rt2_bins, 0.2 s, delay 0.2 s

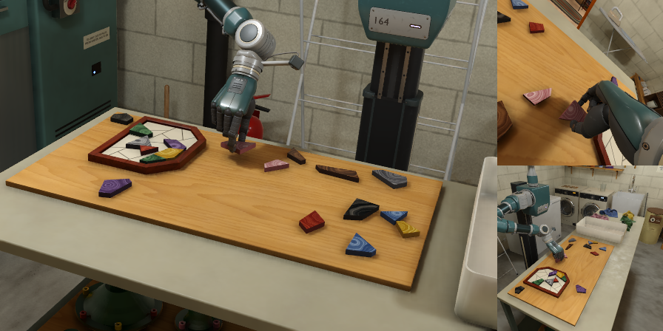R 406 -232 52, 0 0 -100, 100 0 0, 21, tips 15 22 124, 15 71 125, 6 44 69, -10 41 61, -21 40 56. Base. Camera 1687 278 656, -85 -32 -43, -38 92 7

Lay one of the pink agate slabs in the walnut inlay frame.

0 129 108 132 127 127 49 240 128 128 128 128 128 128 128 128 128 128 128 128 128 128 128 128 128 128
